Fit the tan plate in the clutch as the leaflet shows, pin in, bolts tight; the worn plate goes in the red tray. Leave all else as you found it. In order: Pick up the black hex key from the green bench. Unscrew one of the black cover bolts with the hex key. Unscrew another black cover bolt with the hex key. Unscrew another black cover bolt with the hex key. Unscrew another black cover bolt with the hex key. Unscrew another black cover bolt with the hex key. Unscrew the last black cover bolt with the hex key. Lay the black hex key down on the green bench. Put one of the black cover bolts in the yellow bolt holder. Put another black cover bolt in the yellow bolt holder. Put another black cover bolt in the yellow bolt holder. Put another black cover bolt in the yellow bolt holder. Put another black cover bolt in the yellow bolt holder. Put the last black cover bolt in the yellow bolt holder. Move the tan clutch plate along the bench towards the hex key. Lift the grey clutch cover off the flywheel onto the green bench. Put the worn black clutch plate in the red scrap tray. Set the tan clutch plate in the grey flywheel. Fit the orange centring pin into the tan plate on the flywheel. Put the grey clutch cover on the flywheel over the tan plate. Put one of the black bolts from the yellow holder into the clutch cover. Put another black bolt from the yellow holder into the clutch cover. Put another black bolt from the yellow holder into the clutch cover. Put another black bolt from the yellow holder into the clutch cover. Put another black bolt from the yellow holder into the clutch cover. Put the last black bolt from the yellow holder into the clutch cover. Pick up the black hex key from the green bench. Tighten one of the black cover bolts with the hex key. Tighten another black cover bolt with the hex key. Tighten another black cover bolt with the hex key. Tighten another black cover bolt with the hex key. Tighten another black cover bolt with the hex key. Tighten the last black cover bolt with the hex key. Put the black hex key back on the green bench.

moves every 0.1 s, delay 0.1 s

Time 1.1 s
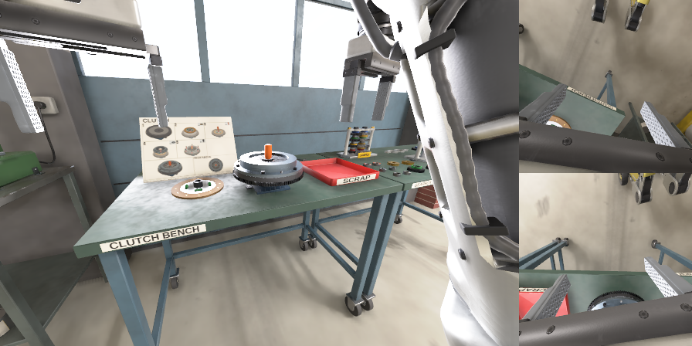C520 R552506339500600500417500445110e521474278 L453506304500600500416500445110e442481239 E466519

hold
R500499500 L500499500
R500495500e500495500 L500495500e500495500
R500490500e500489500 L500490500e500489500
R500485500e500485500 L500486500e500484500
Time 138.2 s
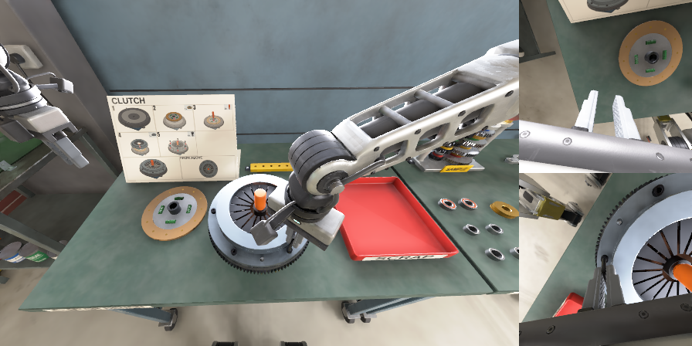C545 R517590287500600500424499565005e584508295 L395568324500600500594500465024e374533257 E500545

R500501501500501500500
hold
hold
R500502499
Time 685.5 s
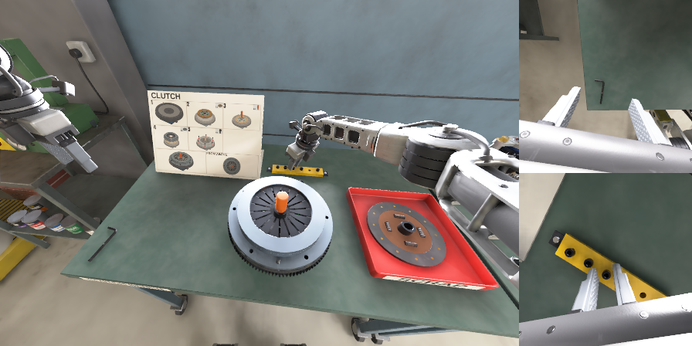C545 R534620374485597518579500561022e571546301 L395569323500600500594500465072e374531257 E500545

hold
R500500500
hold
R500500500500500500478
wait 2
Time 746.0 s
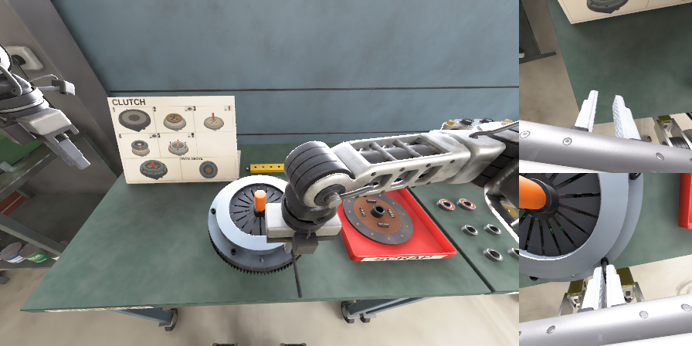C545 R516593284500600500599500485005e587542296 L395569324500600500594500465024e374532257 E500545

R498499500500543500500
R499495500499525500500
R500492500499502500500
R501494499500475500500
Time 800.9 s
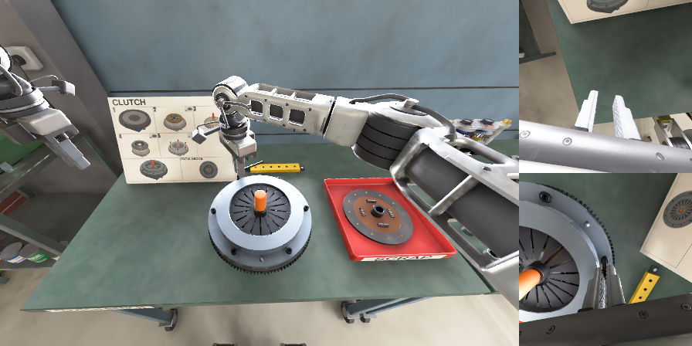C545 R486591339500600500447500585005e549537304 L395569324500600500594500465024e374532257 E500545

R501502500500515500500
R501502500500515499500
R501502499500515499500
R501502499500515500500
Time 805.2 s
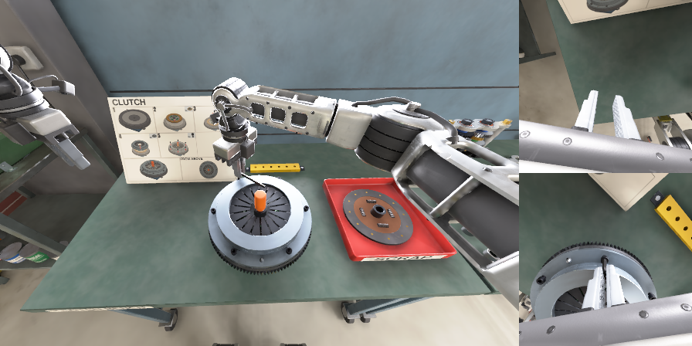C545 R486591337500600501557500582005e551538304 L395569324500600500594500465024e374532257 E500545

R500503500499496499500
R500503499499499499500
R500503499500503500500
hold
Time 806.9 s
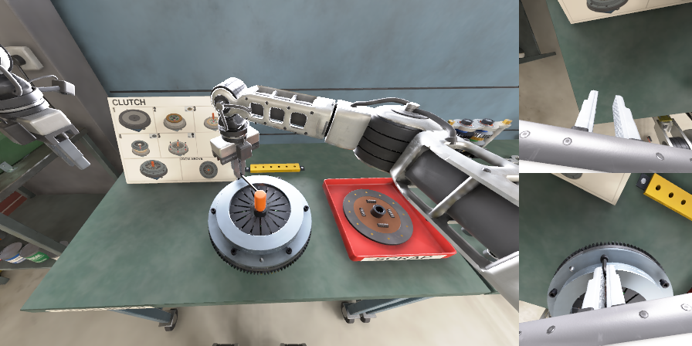C545 R486591336500600500580500560005e550538304 L395569324500600500594500465024e374532257 E500545

R498502499500515500500
R498502499500515500500
R499502499500515501500
R499502500499515501500
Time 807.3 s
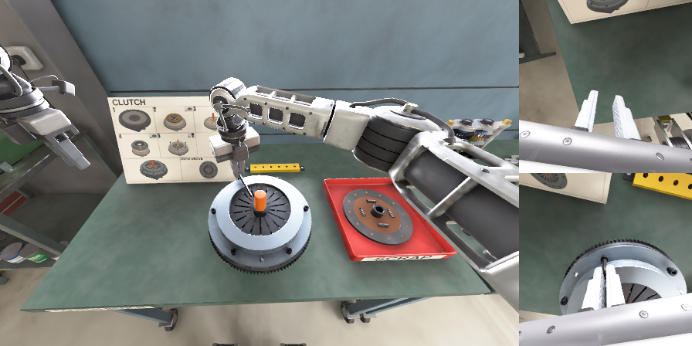C545 R486591336500600500592500538005e550539304 L395569324500600500594500465024e374532257 E500545

R499502500499515500500
R499502500500515499500
R499502500500515500500
R499502500500515500500
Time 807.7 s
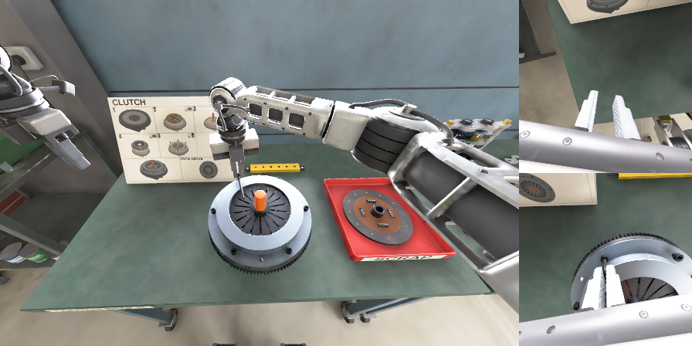C545 R485591336500600500599500517005e549539304 L395569324500600500594500465024e374532257 E500545

R499502500500515500500
R499502500500515500500
R499502500500515500500
R499502500500515500500
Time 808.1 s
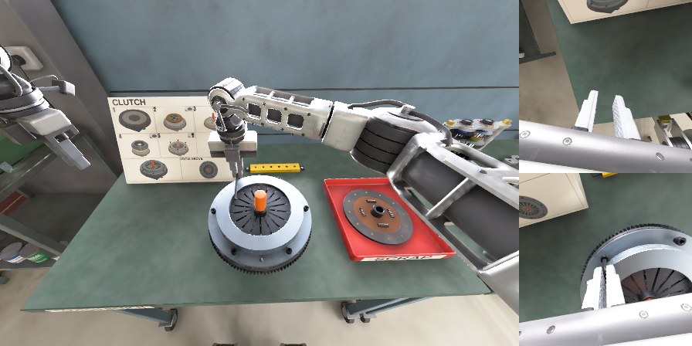C545 R485591336500600500600500494005e549539304 L395569324500600500594500465024e374532257 E500545

R499503500499515500500
R499503501499515500500
R499503501500515500500
R499503500500515500500
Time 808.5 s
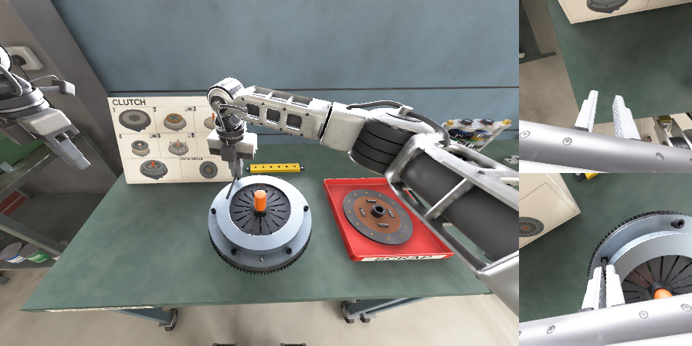C545 R484591336500600500596500472005e548540304 L395569324500600500594500465024e374532257 E500545

R499503501500515500500
R499503501500513500500
R500503500500505500500
R500504500500497501500
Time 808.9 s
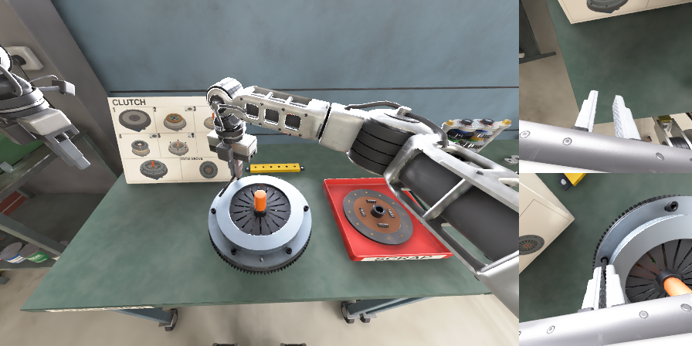C545 R484591336500600500589500455005e548540304 L395569324500600500594500465024e374532257 E500545

R500504500500495500500
R500504500500498500500
hold
hold
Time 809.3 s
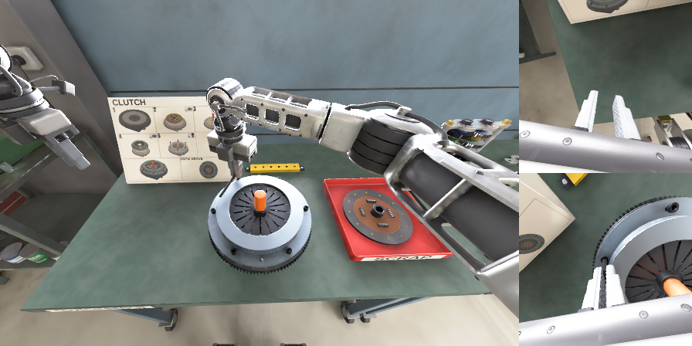C545 R484591336500600500591500458005e548540304 L395569324500600500594500465024e374532257 E500545

R500501500
R500499500
R500498501
hold
R500499500
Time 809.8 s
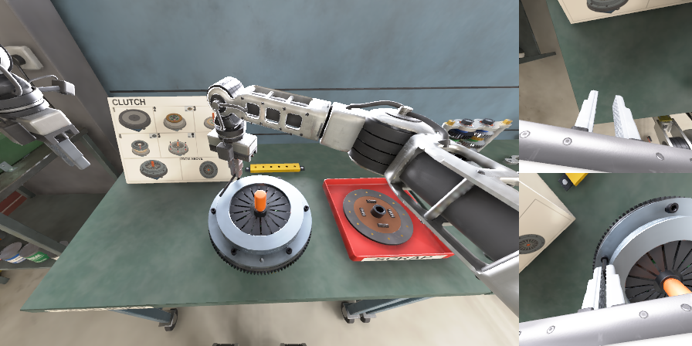C545 R484590336500600500591500458005e548540304 L395569324500600500594500465024e374532257 E500545

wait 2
R500501500
R500501500500501500500
R500502500500503500500
R500503500500505500500
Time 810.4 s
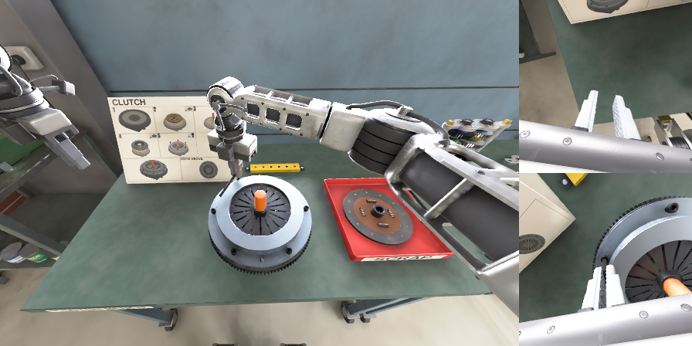C545 R484590336500600500590500457005e548540304 L395569324500600500594500465024e374532257 E500545

R500503500500509500500
R499503500500511500500
R499502500499507500500
hold
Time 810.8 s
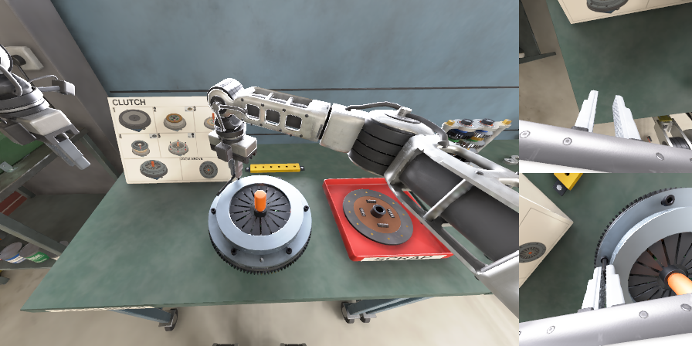C545 R484591337500600500585500447005e548540304 L395569324500600500594500465024e374532257 E500545

hold
hold
R500500500
R500498500
R500498500500501500500
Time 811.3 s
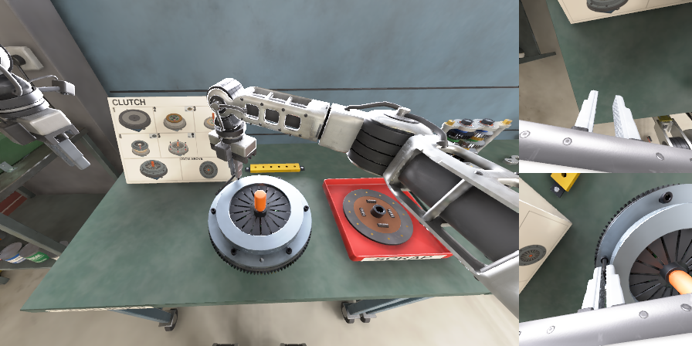C545 R484591336500600499584500445005e548540304 L395569324500600500594500465024e374532257 E500545

hold
R500501500500503500500
R499502500500505500500
R499503500500508500500
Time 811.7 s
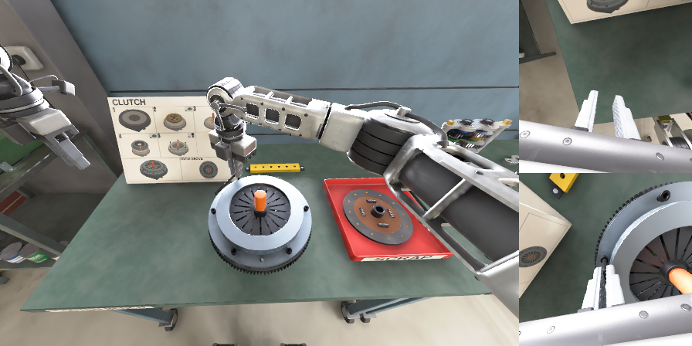C545 R484591337500600500581500441005e548540304 L395569324500600500594500465024e374532257 E500545

R499503500500510500500
R500503500500507500500
hold
hold
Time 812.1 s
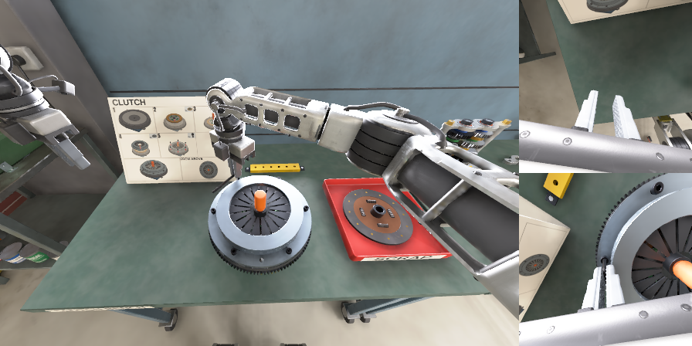C545 R484591337500600500575500434005e548540304 L395569324500600500594500465024e374532257 E500545

R500500500
R500498500
R500498500500501501500
R500499500500502501500
R500501500500503500500
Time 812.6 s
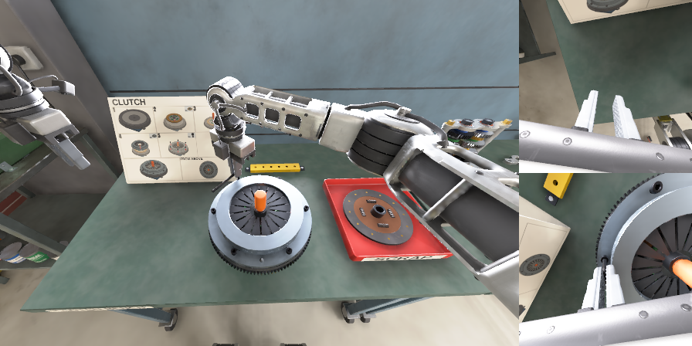C545 R484590337499600500574501432005e548540304 L395569324500600500594500465024e374532257 E500545

R499502500500505500500
R499503500500508500500
R499503501500510500500
R499503500499507500500
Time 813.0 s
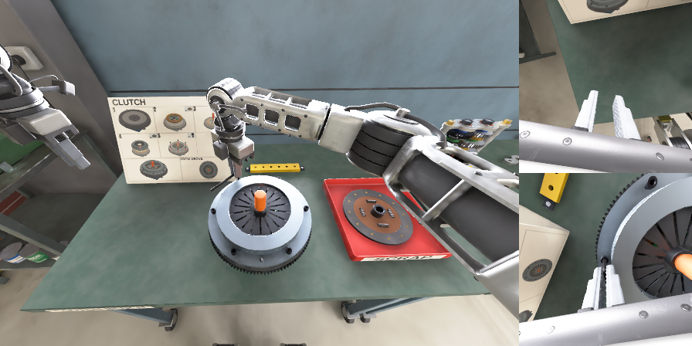C545 R484591337500600500566500425005e547540304 L395569324500600500594500465024e374532257 E500545

hold
hold
R500500500
R500498500
R500498500500501500500
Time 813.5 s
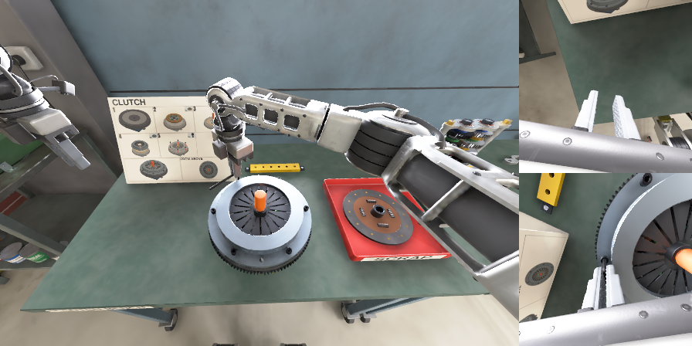C545 R484591337500600500564500423005e547540304 L395569324500600500594500465024e374532257 E500545

R500499500
R500501500500503500500
R500503500500506500500
R500503501500509500500
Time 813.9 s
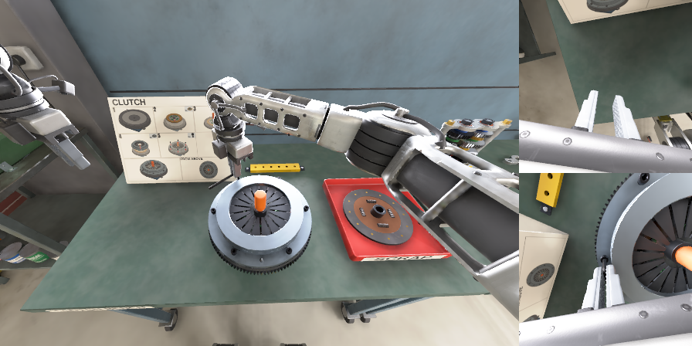C545 R483591337500600500560500420005e547540304 L395569324500600500594500465024e374532257 E500545

R500503501500510500500
R500503501500507500500
hold
hold
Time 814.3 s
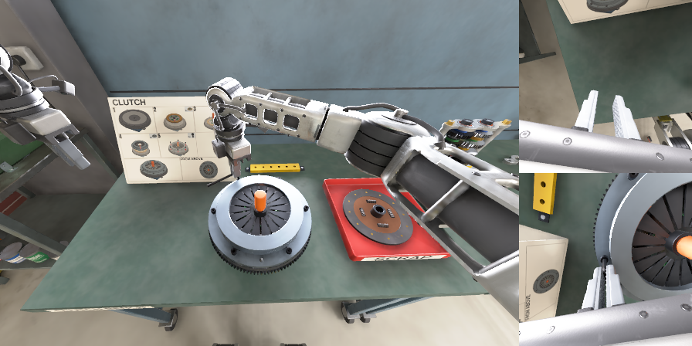C545 R483591337500600500552500414005e547540304 L395569324500600500594500465024e374532257 E500545

R500501500
R500499500
hold
R500499500500501500500
R500501501500503500500
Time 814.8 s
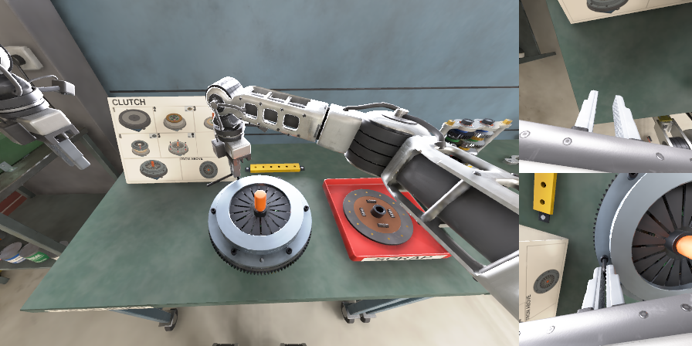C545 R483591337500600500551500414005e547540304 L395569324500600500594500465024e374532257 E500545

R500502501500506500500
R500503500500509500500
R499503500500510500500
R499503500500507500500
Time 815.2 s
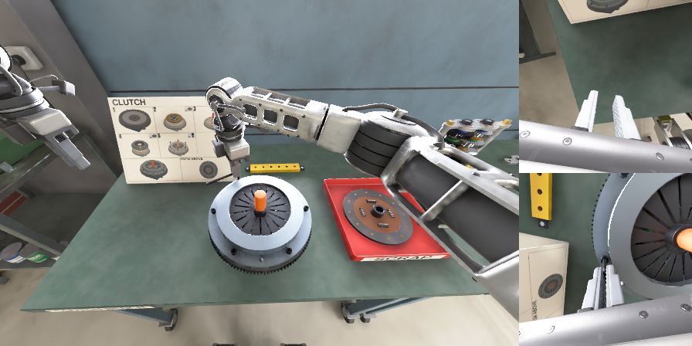C545 R483591337500600500540500409005e547541304 L395569324500600500594500465024e374532257 E500545

hold
R500503500
hold
R500502500
R500500500
R500498500
hold
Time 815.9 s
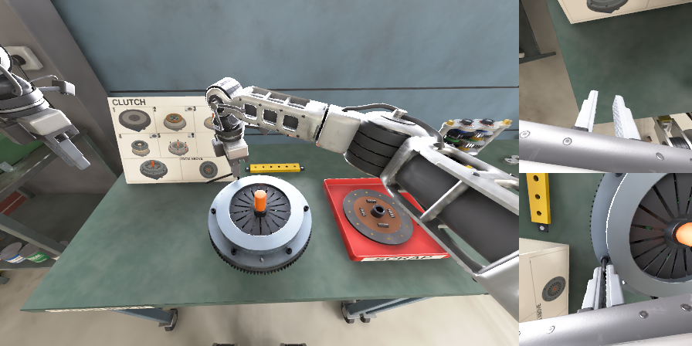C545 R483591337500600500538500408005e547540303 L395569324500600500594500465024e374532257 E500545

R500499500500501500500
R500501500500503500500
R500503500500505500500
R499503501500509500500
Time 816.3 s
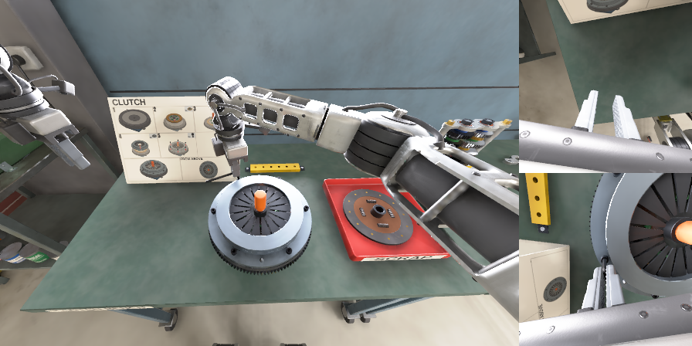C545 R483591337500600500534500406005e547541303 L395569324500600500594500465024e374532257 E500545

R499502501500511500500
hold
R500503500500502501500
hold
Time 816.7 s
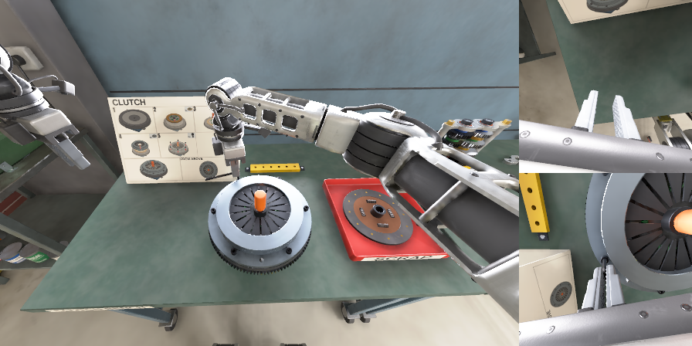C545 R483591338500600500525500403005e547541304 L395569324500600500594500465024e374532257 E500545

hold
R500500500
R500498500
R500498500500501500500
R500499500
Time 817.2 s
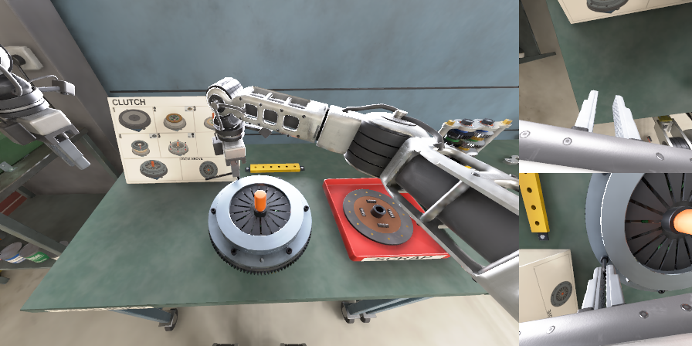C545 R483591337499600500525500403005e547541303 L395569324500600500594500465024e374532257 E500545

R499501500500503500500
R499502501500505500500
R500503501500509500500e498507499
R500503501500511500500
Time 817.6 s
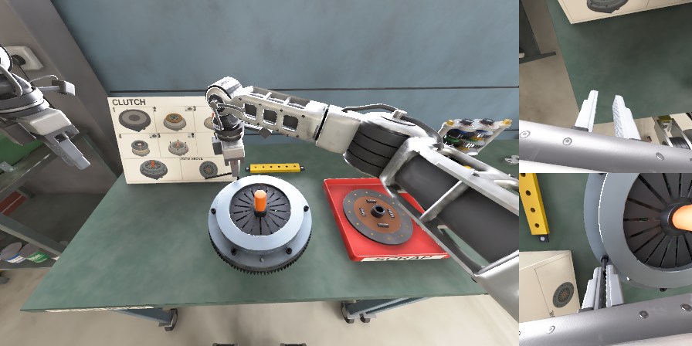C545 R483591338500600500518501402005e546542303 L395569324500600500594500465024e374532257 E500545

R500503501499507500500
hold
hold
R500501500
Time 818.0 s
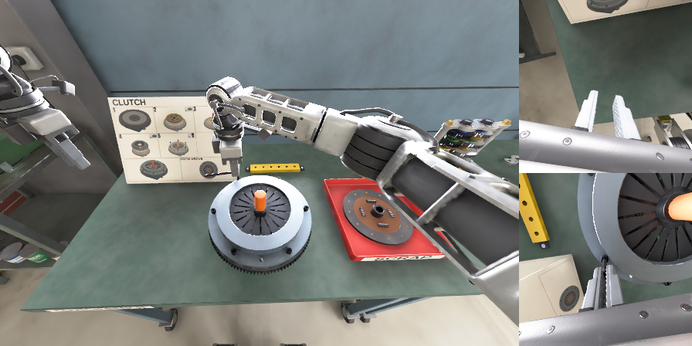C545 R483591338500600500510500400005e546542303 L395569324500600500594500465024e374532257 E500545

R500499500
hold
R500499500500501500500
R500501500500503500500
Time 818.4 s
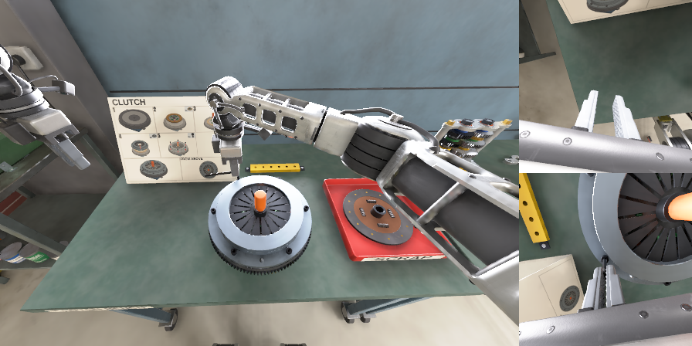C545 R483591338500600500509500400005e546542303 L395569324500600500594500465024e374532257 E500545

R500502500500506500500
R500503501500509500500
R500502501500510500500
R500503501500507500500
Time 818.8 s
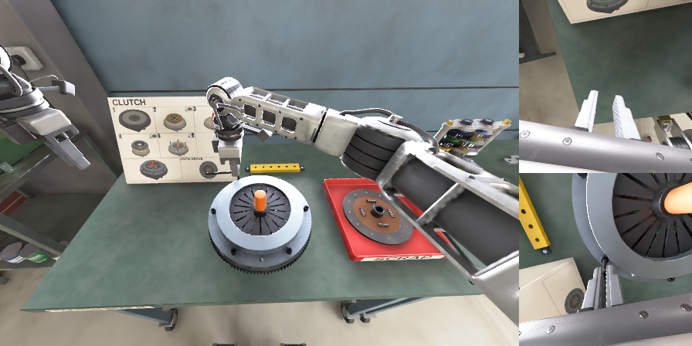C545 R483591338500600500497500400005e546543303 L395569324500600500594500465024e374532257 E500545

hold
hold
R500500500
R500498500501499500500
R500498500500492500500
